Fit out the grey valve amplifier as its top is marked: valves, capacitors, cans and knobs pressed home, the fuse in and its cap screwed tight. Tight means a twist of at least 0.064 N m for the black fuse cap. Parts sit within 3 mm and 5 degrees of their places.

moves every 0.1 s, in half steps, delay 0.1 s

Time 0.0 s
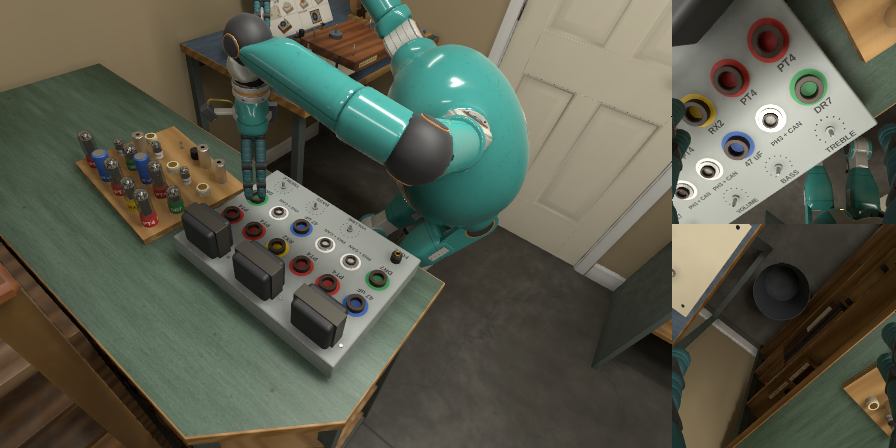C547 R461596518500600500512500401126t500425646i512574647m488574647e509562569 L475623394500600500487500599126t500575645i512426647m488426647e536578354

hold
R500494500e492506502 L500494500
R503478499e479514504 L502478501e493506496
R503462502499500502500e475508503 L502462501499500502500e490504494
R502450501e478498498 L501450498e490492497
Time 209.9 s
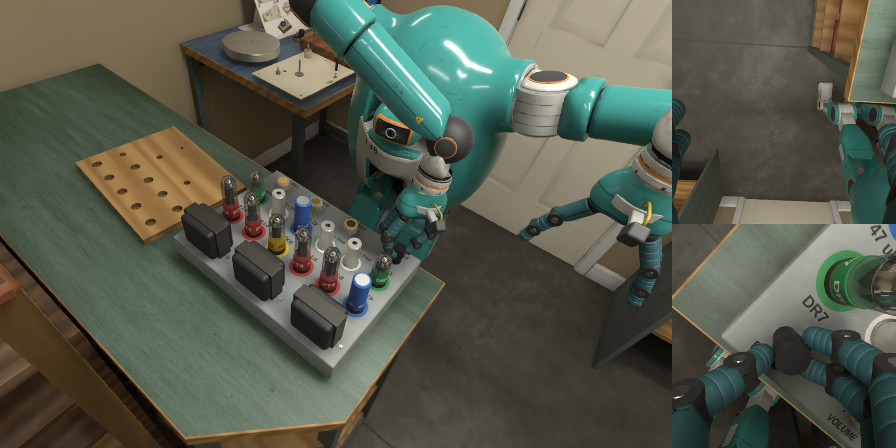C547 R547643365491599488408487463019t500484646i512521647m488518646e497552411 L594598328500600501421500561126t500575645i512426647m488426647e660560357

R499498502511394513500t500495500i500500499m500505501e488514497
R496502502511396513500i500498500m500502501
R496500502511394513500i500498500m500499501
R497500501512394512500m500498500e487514499
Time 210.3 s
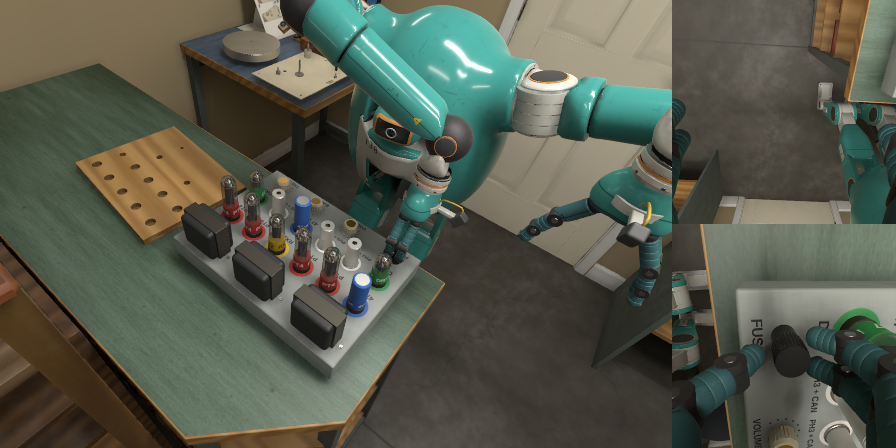C547 R546643366490599488462485409027t500478646i512522647m488523647e494556410 L594598328500600501421500561126t500575645i512426647m488426647e660560357

R497500501512394512500
R496500500509396512500
R497500498509396512500e491512499
R497500498511396513500
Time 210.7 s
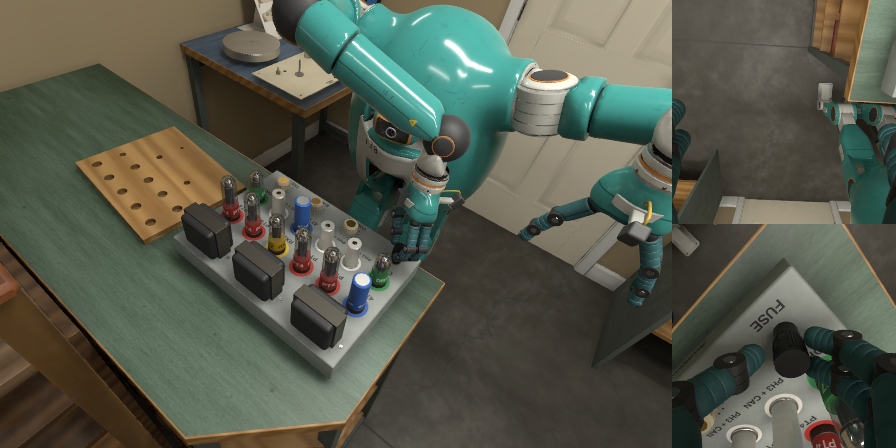C547 R546643366491599487539492408026t500478646i512522647m488521647e492559410 L594598328500600501421500561126t500575645i512426647m488426647e660560357

R499500497511394513500
R499502497511394513500e495512497
R499498497511394513500
R499498497511394513500
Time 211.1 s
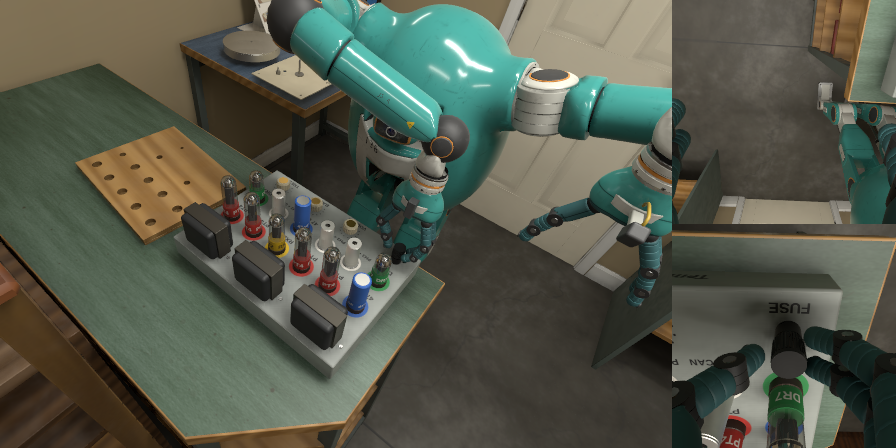C547 R545642365490599488592504462026t500478646i512522647m488521647e491562409 L594598328500600501421500561126t500575645i512426647m488426647e660560357

R499500497509396512500e497508498
R500500496509396512500
R502500497511394513500
R504500498511394513500e501508498
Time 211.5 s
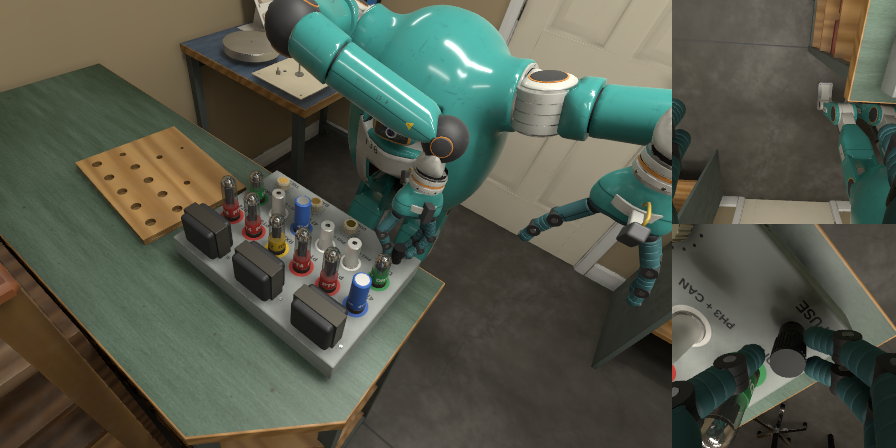C547 R545642364491599487592514538026t500478646i512521647m488521647e490564409 L594598328500600501421500561126t500575645i512426647m488426647e660560357

R501500498511394513500
R501500498511396513500
R503502499511396513500e501508498
R504500498509394512500
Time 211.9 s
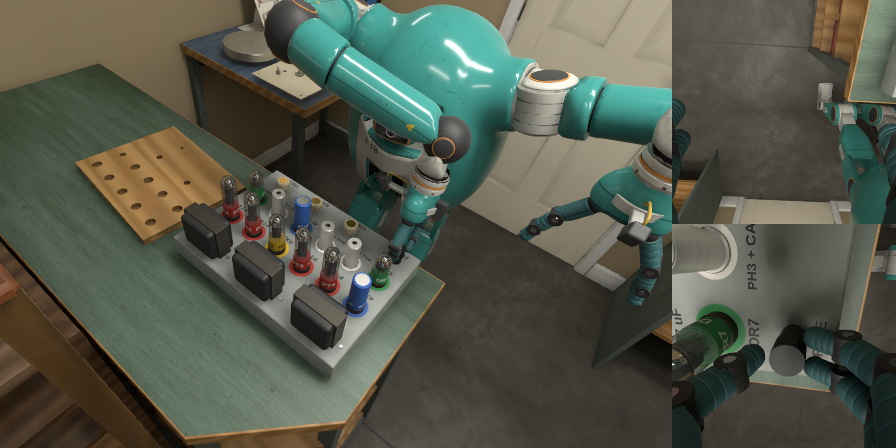C547 R546642364490599488537515592026t500478646i512521647m488521647e490566408 L594598328500600501421500561126t500575645i512426647m488426647e660560357

R503500499509394512500
R503502502511394513500e501504498
R503500502511398513500
R503500499508416510500
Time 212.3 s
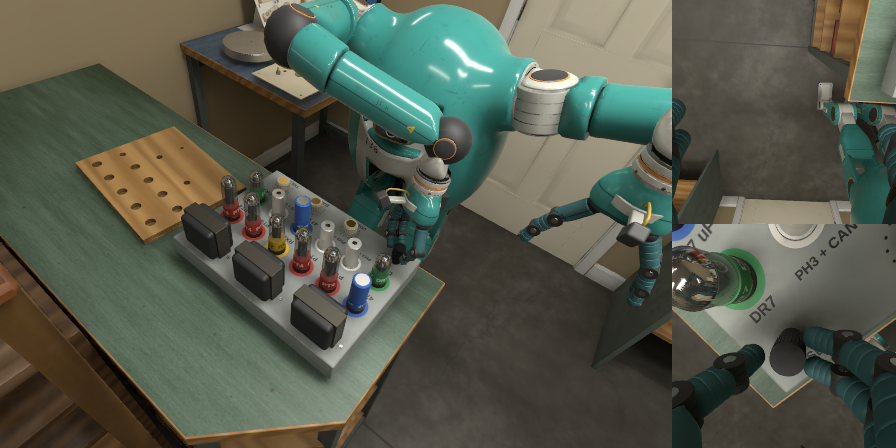C547 R546642364490599488461507592026t500478646i512521647m488521647e490567408 L594598328500600501421500561126t500575645i512426647m488426647e660560357

R502502501505436508500
R502500501502466504500
R500500500502488501500
R500500500
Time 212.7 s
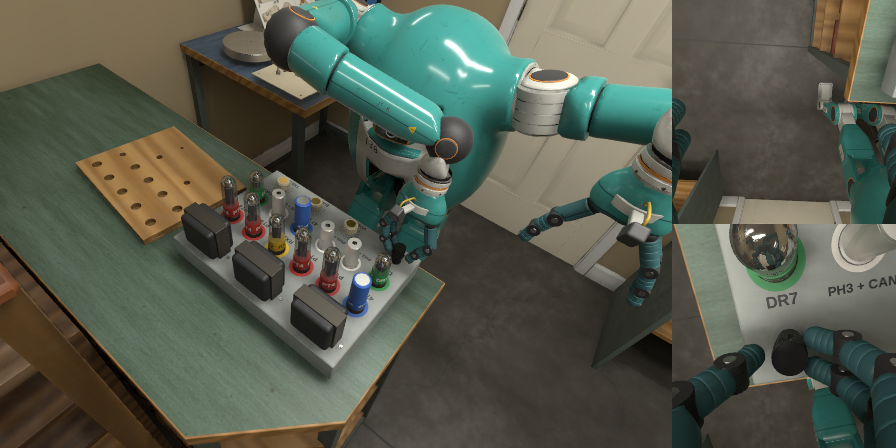C547 R547642364491599488429502570026t500478646i512521647m488521647e490568408 L594598328500600501421500561126t500575645i512426647m488426647e660560357

hold
R500500500500502500500t500505500i500495500m500495500
R500500500500506500500t500506500i500494500m500494500
R500500500498514499500t500506500i500494500m500494500
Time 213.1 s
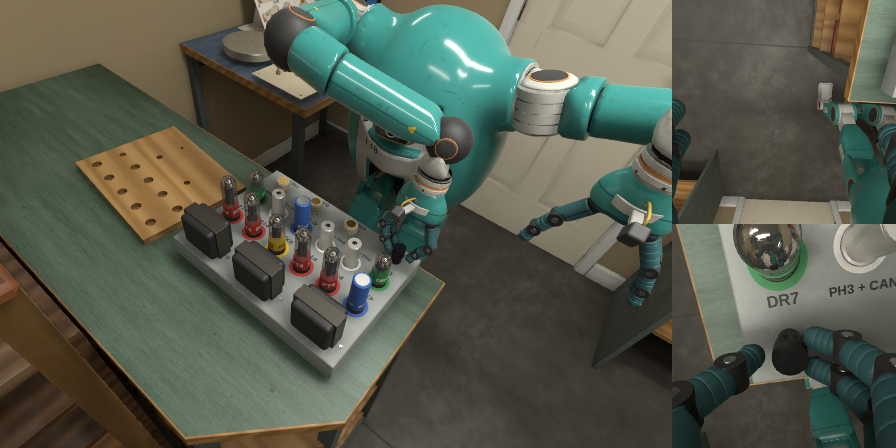C547 R547642364491599488429502570022t500480646i512520647m488519647e490568408 L594598328500600501421500561126t500575645i512426647m488426647e660560357

R500500500498532496500t500506500i500499500m500499500e502490501
R498500499494550494500t500506499i500500499m500500499
R499500497492574490500t500504498i500495498m500495498
R498500499491596488500t500508496i500491497m500491497
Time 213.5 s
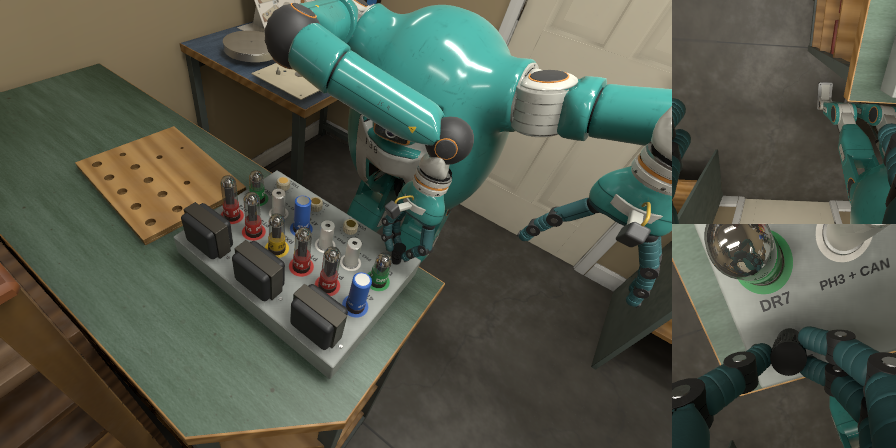C547 R547642364490599488452506587016t500485646i512518647m488518647e490567408 L594598328500600501421500561126t500575645i512426647m488426647e660560357

R497500501489606487500t500512494i500487496m500487496e501492503
R497498501489608487500t500513494
R497498501489608487500i500490497
R497498501489608487500m500491497e501490503
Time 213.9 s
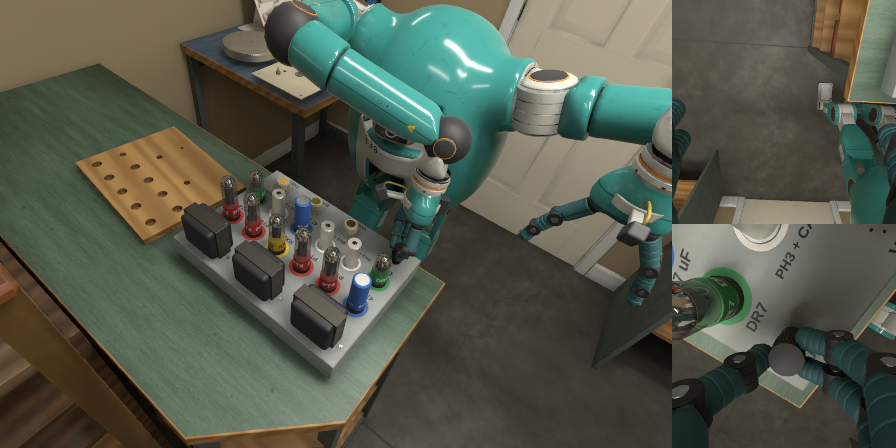C547 R546642364490599488527514595014t500485646i512516646m488515646e490566408 L594598328500600501421500561126t500575645i512426647m488426647e660559357

R497498501489608487500
R496498502489608487500t500514494
R498500503489608487500e501486503
R498500503488608488500
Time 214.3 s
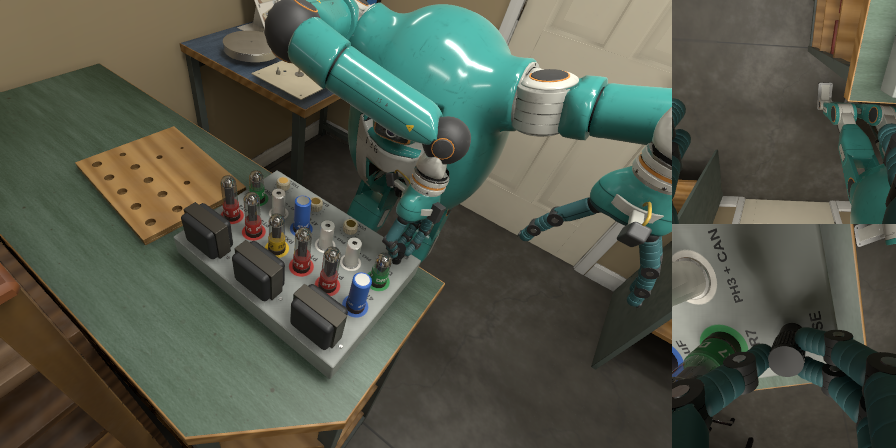C547 R545642364491599488588514546014t500485646i512515646m488515647e490564409 L594598328500600501421500561126t500575645i512426647m488426647e660559357

R500500504488608488500
R500500504489608487500e503488502
R500500504489608487500
R501500505489608487500
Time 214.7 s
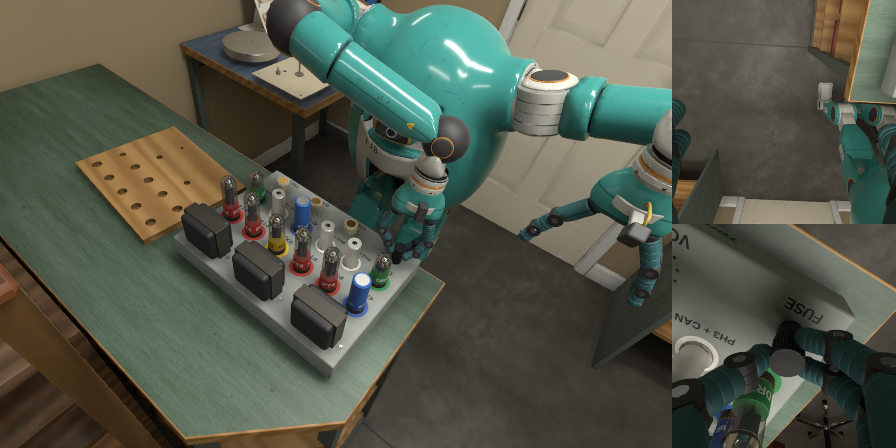C547 R545642365491599488595505468013t500485645i512516646m488515647e491561409 L594598328500600501421500561126t500575645i512426647m488426647e660560357

R502500504489608487500e508486502
R502500504489606487500
R505500503488608488500t500512495m500489496
R505500503489608487500e511484502
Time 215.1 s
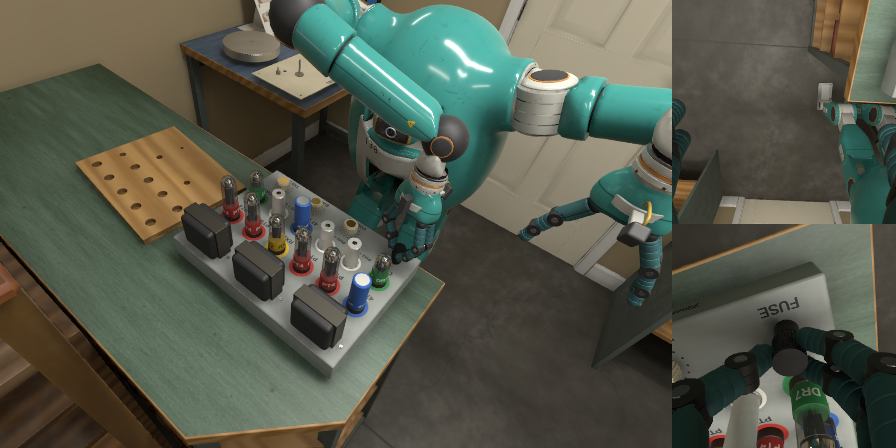C547 R545643365490599488544493410013t500486645i512516647m488516647e492559410 L594598328500600501421500561126t500575645i512426647m488426647e660559357

R504500500489608487500
R504500500489608487500
R504500500489608487500e514480504
R504500498489608487500
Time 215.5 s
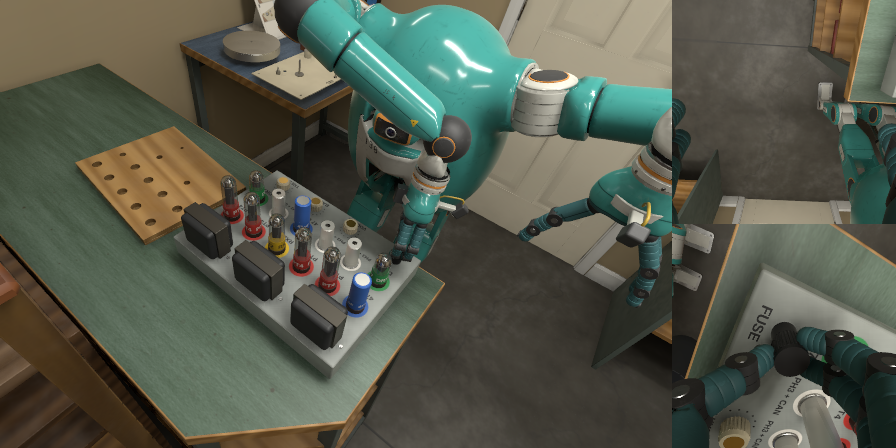C547 R546643366491599488466486407013t500487644i512517647m488516647e495555410 L594598328500600501421500561126t500575645i512426647m488426647e660560357

R504500498488608488500i500488496m500488495
R502500497488608488500
R502500497488608488500e516480505
R502500497488604488500
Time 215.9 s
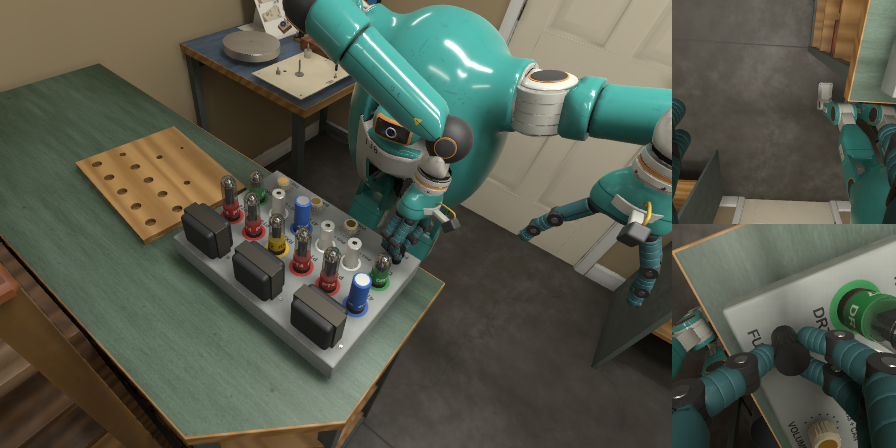C547 R547643365491599488409487461013t500487644i512517647m488516647e498552411 L594598328500600501421500561126t500575645i512426647m488426647e660560357

R501500498490586489500
R499500497493564491500
R498500499496536495500t500509497i500489496m500490497
R500500500t500507497i500491496m500492497
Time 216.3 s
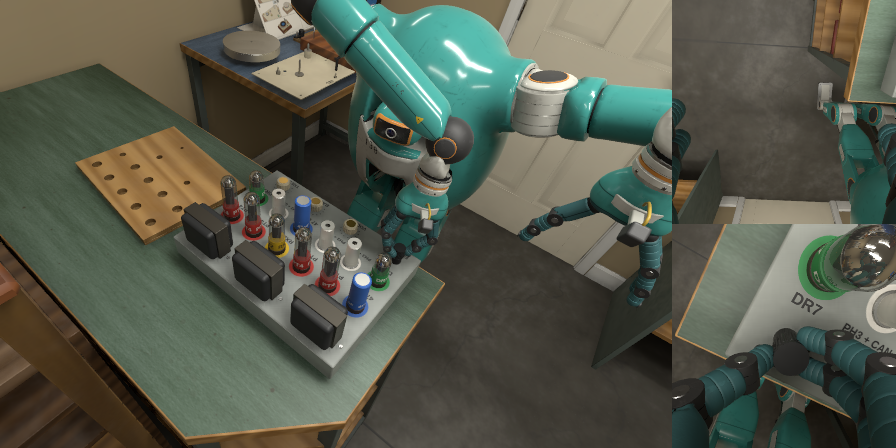C547 R547643365491599488402493517013t500486645i512517647m488516646e500550411 L594598328500600501421500561126t500575645i512426647m488426647e660560357

hold
hold
R500500500501490503500t500504499i500496499m500496499
R500500500502476504500t500501500i500500501m500500501e503500499
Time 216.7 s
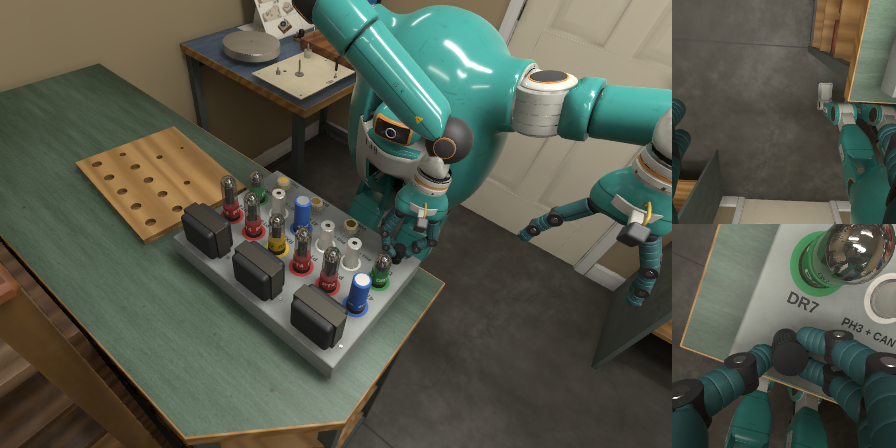C547 R547643365491599488402493519014t500485645i512517647m488516646e500550411 L594598328500600501421500561126t500575645i512426647m488426647e660560357

R500500500504456505500t500499500i500502500m500502500
R499500502507434509500t500497500i500503500m500503500
R499502502507414511500t500496500i500504499m500504500
R499502502509402512500t500495500i500504499m500504500e488514497
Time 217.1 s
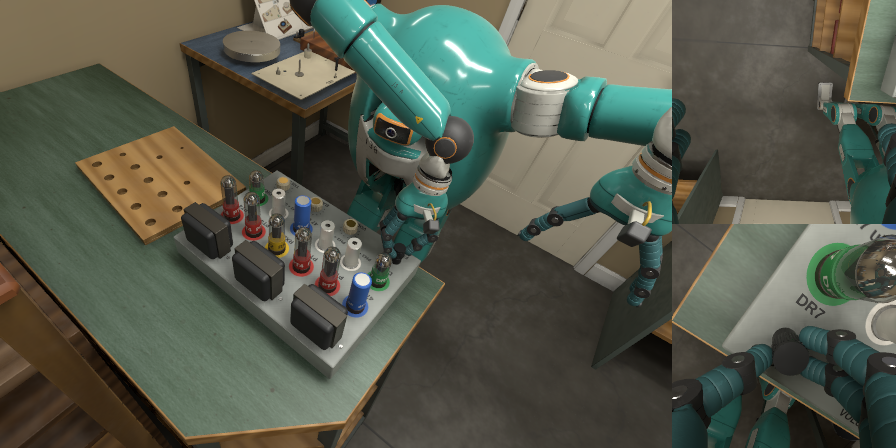C547 R547643365490599488403488480019t500483645i512520648m488518647e498552411 L594598328500600501421500561126t500575645i512426647m488426647e660560357

R499500502511396513500t500496500i500502499
R498500503511394513500i500500499m500501499
R498500503512394512500e485516498
R496500502511394513500t500499500
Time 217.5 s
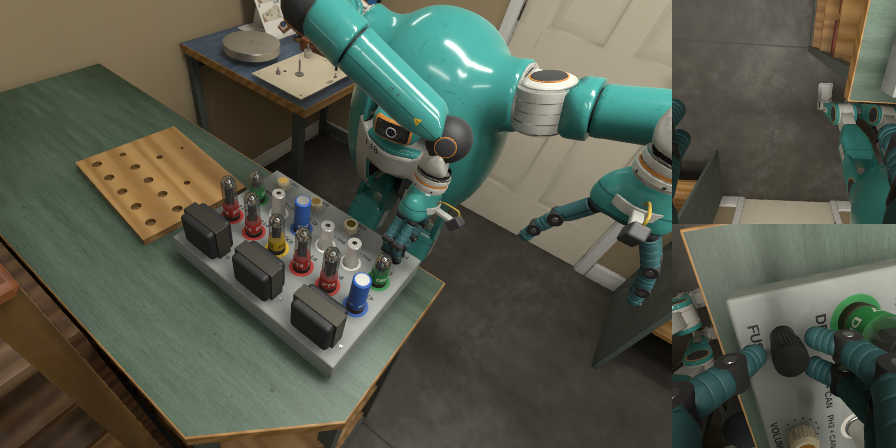C547 R547643366490599488446484418026t500479645i512522647m488521646e495556410 L595598328500600501421500561126t500575645i512426647m488426647e660560357

R496498500511392513500
R497500501511394513500e489514498
R497500498511396513500
R498500499511392513500e494510499
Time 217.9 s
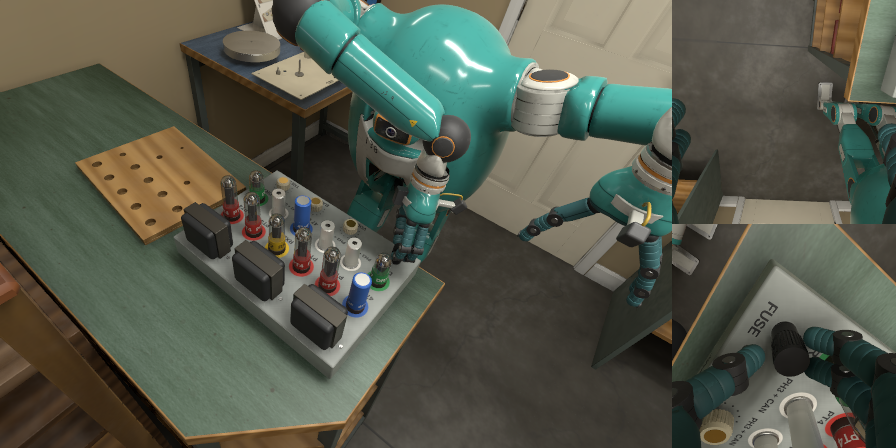C547 R546643366490599487521490403026t500478645i512521646m488521646e492559410 L594598328500600501421500561126t500575645i512426647m488426647e660559357

R498500499511394513500
R497498498511394513500
R498500496511392513500e494510499
R499500497511394513500
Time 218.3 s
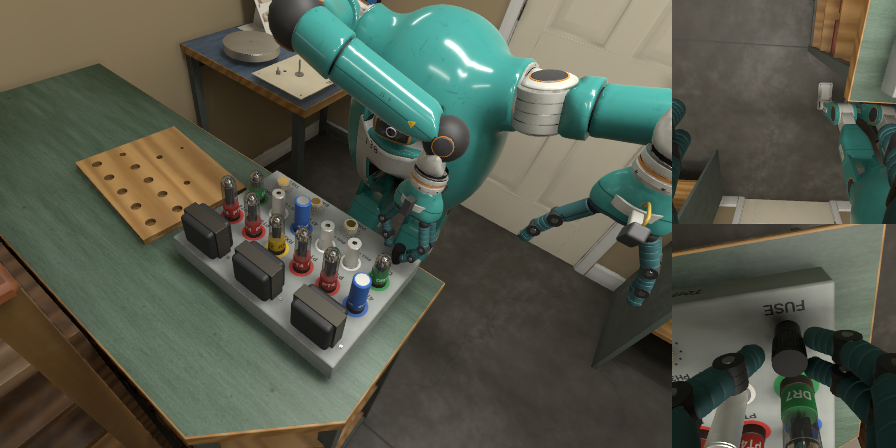C547 R545642365490599488584502446026t500478645i512521646m488521646e491561409 L594598328500600501421500561126t500575645i512426647m488426647e660560357

R499500497511394513500
R500500496511394513500e497510498
R500500496511394513500
R502500497511394513500
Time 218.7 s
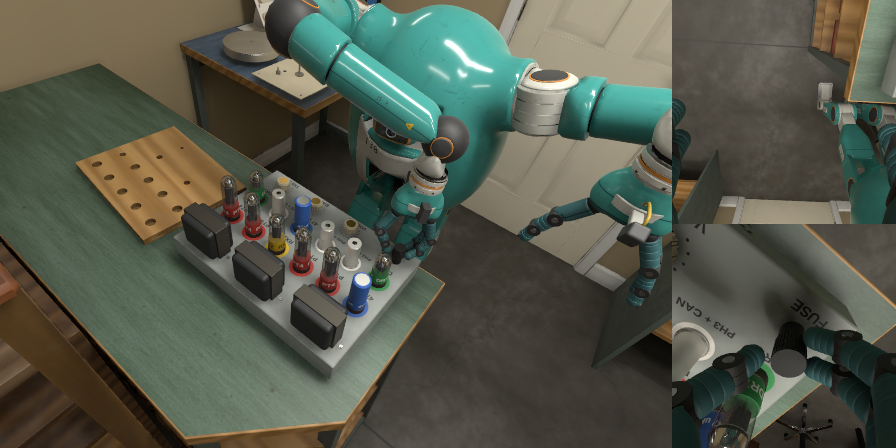C547 R545642364490599488597512522026t500478645i512521646m488521646e490564409 L594598328500600501421500561126t500575645i512426647m488426647e660560357

R502500497511394513500e498506499
R501500498511394513500
R503500499511392513500
R504500500511392513500e500506500
